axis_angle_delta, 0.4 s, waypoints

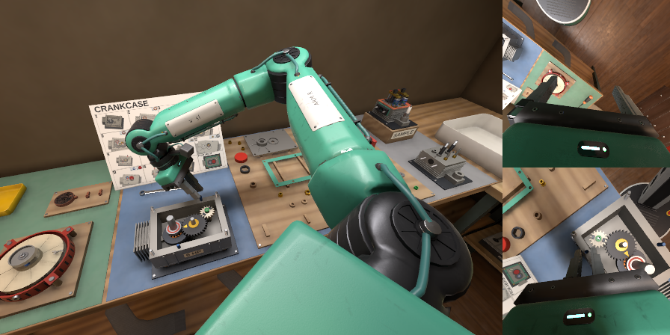R 510 -277 112, -39 -27 -88, -55 83 -1, 18. L 465 317 428, 0 0 -100, 0 100 0, 110. Base. Head -49 42. Camera 110 -62 597, 49 -56 -68, -75 -66 0

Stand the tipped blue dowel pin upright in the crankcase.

right position: -0.3 -0.3 0.3; rotation: 0.12 -0.55 -0.83 28.8
left position: 0.0 0.0 0.0; rotation: 0.53 -0.84 -0.09 0.1
base: 0.0 0.0 0.0
head: 0.1 0.0
